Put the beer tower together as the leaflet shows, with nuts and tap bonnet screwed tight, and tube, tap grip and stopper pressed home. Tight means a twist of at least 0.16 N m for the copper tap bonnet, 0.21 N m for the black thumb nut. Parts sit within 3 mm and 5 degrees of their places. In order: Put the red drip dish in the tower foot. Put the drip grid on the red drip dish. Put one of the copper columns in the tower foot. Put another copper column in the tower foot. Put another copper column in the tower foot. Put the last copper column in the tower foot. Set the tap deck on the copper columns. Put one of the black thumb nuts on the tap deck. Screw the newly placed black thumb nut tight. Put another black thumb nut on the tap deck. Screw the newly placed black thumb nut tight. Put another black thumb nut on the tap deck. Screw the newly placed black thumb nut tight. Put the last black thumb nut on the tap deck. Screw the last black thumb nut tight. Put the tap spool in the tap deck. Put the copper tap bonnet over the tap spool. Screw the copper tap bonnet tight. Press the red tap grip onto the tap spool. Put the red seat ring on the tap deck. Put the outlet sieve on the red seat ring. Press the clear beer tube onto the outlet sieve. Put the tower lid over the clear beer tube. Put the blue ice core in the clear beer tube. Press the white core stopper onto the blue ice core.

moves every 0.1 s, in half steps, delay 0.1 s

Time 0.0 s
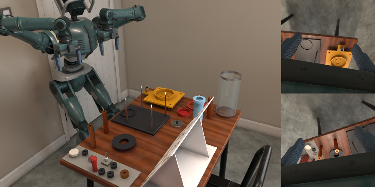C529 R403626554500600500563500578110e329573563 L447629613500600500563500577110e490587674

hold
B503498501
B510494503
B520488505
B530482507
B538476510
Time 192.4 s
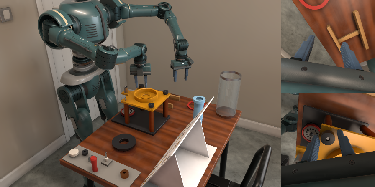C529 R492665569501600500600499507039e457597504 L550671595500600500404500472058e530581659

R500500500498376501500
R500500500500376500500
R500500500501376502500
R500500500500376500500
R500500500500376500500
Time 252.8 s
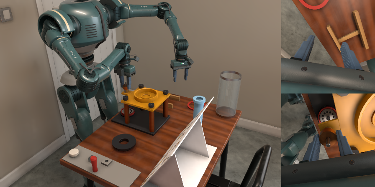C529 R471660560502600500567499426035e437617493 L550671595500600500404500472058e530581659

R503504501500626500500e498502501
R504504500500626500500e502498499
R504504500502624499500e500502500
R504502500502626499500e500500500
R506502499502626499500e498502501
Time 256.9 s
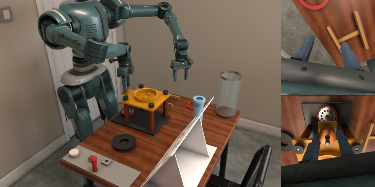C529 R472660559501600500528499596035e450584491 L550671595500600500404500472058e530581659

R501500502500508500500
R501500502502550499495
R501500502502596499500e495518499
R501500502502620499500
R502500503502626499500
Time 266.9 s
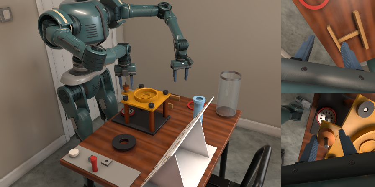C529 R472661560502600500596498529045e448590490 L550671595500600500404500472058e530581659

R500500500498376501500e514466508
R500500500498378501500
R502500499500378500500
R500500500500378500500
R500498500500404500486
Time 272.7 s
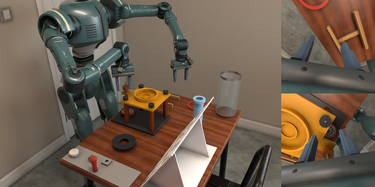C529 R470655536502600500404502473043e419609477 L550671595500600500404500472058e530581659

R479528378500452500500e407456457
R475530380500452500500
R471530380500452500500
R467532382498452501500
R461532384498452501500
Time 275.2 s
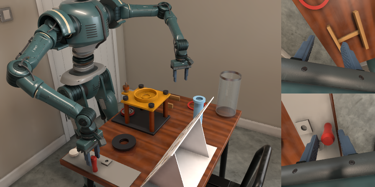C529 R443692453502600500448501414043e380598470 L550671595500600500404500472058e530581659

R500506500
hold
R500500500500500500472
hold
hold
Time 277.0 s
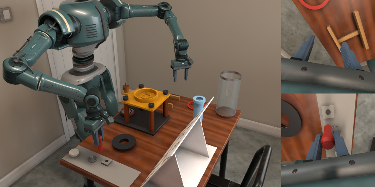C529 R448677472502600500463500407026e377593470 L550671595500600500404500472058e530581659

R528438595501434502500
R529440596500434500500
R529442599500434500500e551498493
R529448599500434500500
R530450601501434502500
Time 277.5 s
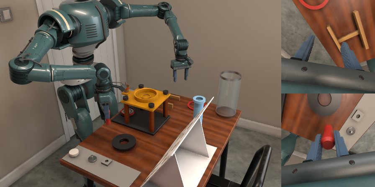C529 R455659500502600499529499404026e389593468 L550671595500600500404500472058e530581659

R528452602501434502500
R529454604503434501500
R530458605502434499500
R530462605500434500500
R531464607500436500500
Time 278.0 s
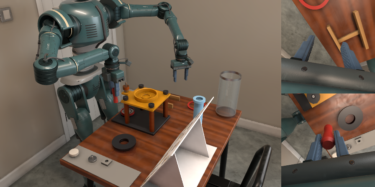C529 R462647527502600500579498439026e415596471 L550671595500600500404500472058e530581659

R529466608501446502500
R530466605500460500500e614490555
R528470598502476499500
R523476582
R516492558
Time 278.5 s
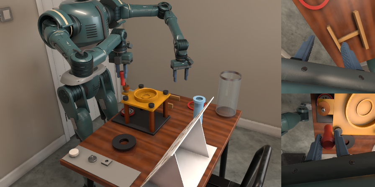C529 R469639553501600500596499472026e443594486 L550671595500600500404500472058e530581659

R508506533
R504510514
hold
R500500500
hold
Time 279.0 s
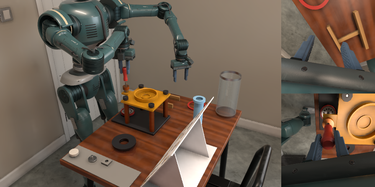C529 R471639560501600500596499472026e446595489 L550671595500600500404500472058e530581659

hold
R501504497498500501500
R501510497
R499514498499500503500
R499514498
R500516500
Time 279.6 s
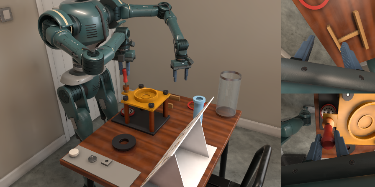C529 R471642559500600499596500472026e446596489 L550671595500600500404500472058e530581659

R500516500
R500510500
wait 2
R500510500
R500520500
R500528500
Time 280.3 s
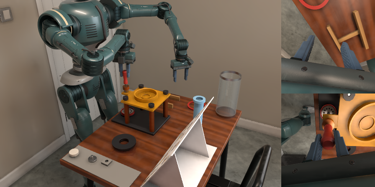C529 R471644559500600499596499472026e446597489 L550670595501600500404500472058e530581659

R500536500
hold
R499532498
R499520498
R499510498
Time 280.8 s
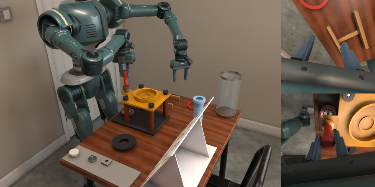C529 R471644559501600500596499472026e445597489 L550671595501600500404500472058e530581659

R499506498
hold
hold
hold
R499500498
R499496498
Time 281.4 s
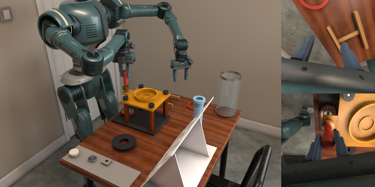C529 R471644559501600500596499472026e445597489 L550670595500600500404500472058e530581659

R499494498
hold
hold
R500494500499500503517
hold
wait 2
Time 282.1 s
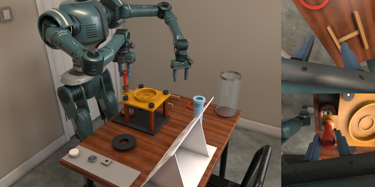C529 R471643559500600500596499472042e446597489 L550670595500600500404500472058e530581659

hold
hold
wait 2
R500478500 L513516490497496499500
R498454497500504500500 L527534479495490499500
R492442479499524498500e495446480 L541552467488480495500
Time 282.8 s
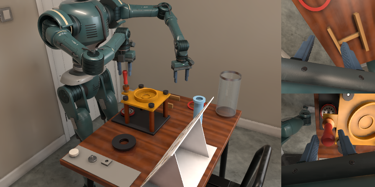C529 R471639559500600499596500471043e446595489 L553674593501600498405500469058e530583657

R483448456499546498500e472444461 L552564458484470493500
R474484432502564499500e437474445 L560570453480464491500
R465526414502576499486e407510437 L564574451479462489500
R462552404500580500500 L561570454481464488500
R462554404500580500500 L552558462486470488500
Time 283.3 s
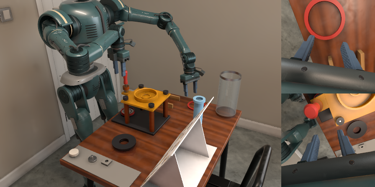C529 R465636544501600500570499428036e434589478 L566690582509598485417499444058e530593647

R463552406500580500500 L536546474489476490500
R461550407498578501500 L521536485494484494500
R465544418498568501500 L510520494496492498500
R472536433500556500500
R481526448499534498500 L501500502499500498500
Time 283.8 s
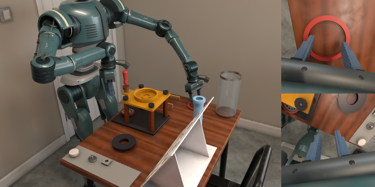C529 R455650519501600500504500400029e400593468 L573700577517596480427499432058e528603638

R486518464498514501500
R491510482498504501500
hold
hold
hold
L502512499
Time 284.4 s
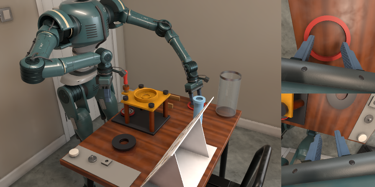C529 R453652515501600500497500400029e394593468 L573699577518596480427499432058e528603638

L502522499
L500526500
L499520498500500500513
L500512500
hold
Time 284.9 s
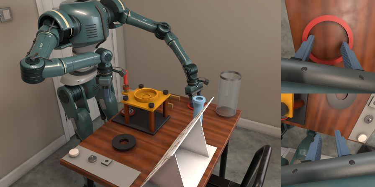C529 R453652515501600499498499400029e395593468 L573704577518596480427499432065e526606636

hold
hold
hold
L493480497500500500510
L484456496
R500500500 L462434495500504500500
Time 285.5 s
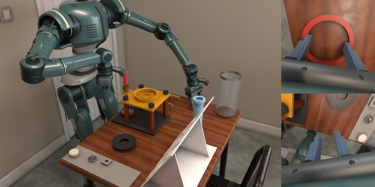C529 R453652515501600499498500400029e395593468 L573703577518596480427499432070e527605636

L439424492500508500500
L424416489500520500500e517430544
L420412487500530500500
L417410486500536500500
L416410487501536502500
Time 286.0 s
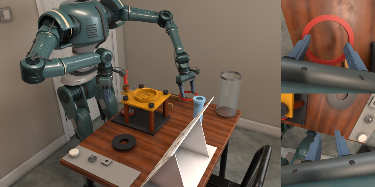C529 R453652515501600500498500400029e395593468 L557683575516596478418500442073e531589648

L415414486501536502500
L413418479501536502500
L408426466501538502500
L403438455501538502500e503464473
L401458443500536500500
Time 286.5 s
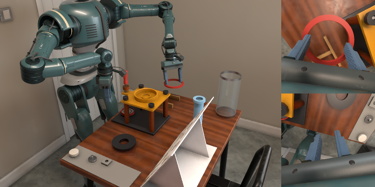C529 R453652515501600499498499400029e395593468 L532659568507596474403500475073e532576651

L400476434500536500500
L402492426501536502500
L406502421501536502500
L417506426500532500500e491508410
L427508436498526501500e487506419
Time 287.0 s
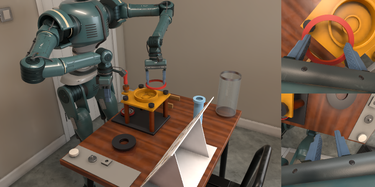C529 R453652515501600499498499400029e395593468 L506655550498597474400500508073e531576629

L451514457498516501500
L472520477
L489514490
hold
L500500500
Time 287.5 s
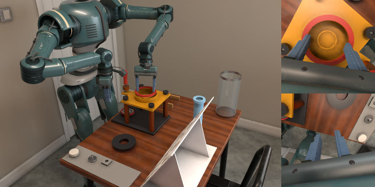C529 R453652515501600499498499400029e395593468 L497659542495596474402500517073e529578620

hold
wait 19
L501506502
L502512503
L502522503
L503526501
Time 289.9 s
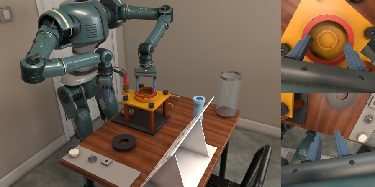C529 R453652515501600499498500400029e395593468 L497660542495596474402500517073e529580620

L500528500
L498524501
L500516500
L500506500
hold
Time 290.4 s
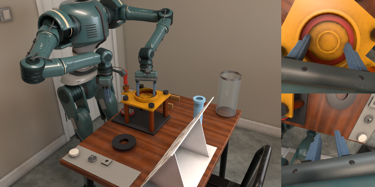C529 R453652515501600499498499400029e395593468 L497666542495596474402500517073e529583620

hold
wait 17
L500500500499500498485
hold
hold
hold
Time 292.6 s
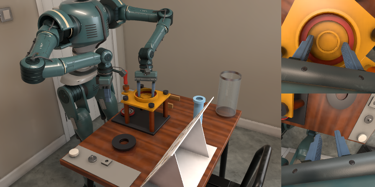C529 R453652515501600499498500400029e395593468 L497666543496596473402500517058e529583620

hold
hold
R495514484 L503476501
R487530466500504500500 L510452506
R478548448502512499500 L536448530
R473558435502520499500 L567462553500500500508e516468579
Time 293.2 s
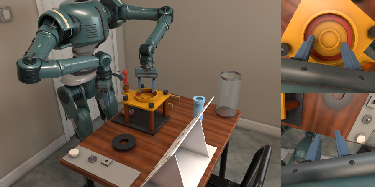C529 R451658508501600500494500400029e388593468 L501659545496596473401501517058e531579625

R470566427500526500500 L589476571e513474592
R467570422500528500500 L595484578
R467572417500528500500 L597488582
R467572417500530500500 L596492580
R468572419500528500500 L589492571
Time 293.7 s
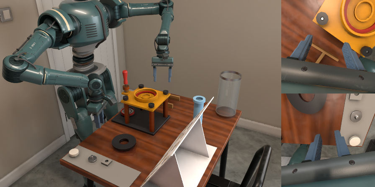C529 R444676488501600501469501405029e376592470 L525654565496596473401501517066e532575650

R468570419499528498500 L579494562
R471562429497526499500 L558496547
R476554440498522501500 L540498532
R483544459500516500500 L521498516
R490534476499510498500 L508500505
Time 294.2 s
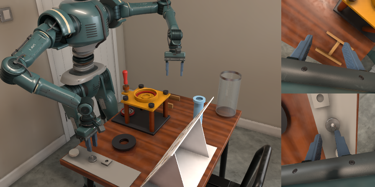C529 R437692471501600501449501414029e375594471 L539653576496596473401501517066e529575661

R497518490
R501506497
hold
hold
R498514501
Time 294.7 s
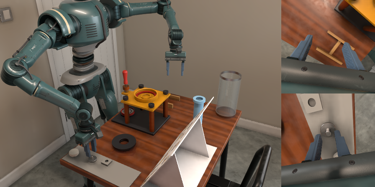C529 R437694469502600500448501415029e375595471 L539653576496596473401501517066e530575661

R498530501
R499534503501500502500
R501528502e515510498
R500516500 Le500494500
hold
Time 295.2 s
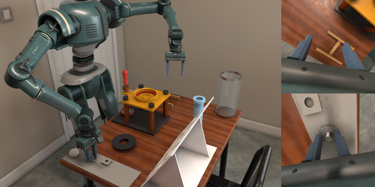C529 R437701469501600500448501415029e378598471 L539653576496596473401501517066e530575661

R500500500
R498502501500500500471 L500502500501500502500
hold
hold
hold
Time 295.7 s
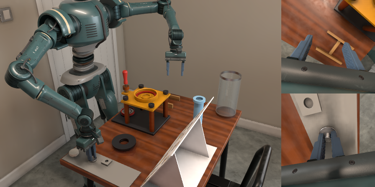C529 R437701470501600500448501415013e379598471 L539653576496596473401500517066e530574661

hold
hold
R507478508500496500500
R515458517500488500500
R532442534500478500500
R546436554500468500500
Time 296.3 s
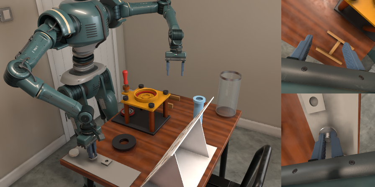C529 R439696472501600500453501412012e378596470 L539653576496596473401500517066e530574661

R558428566500460500500
R558426570500458500500
R562426573502458499500
R562428573502458499500
R563430574501458502500
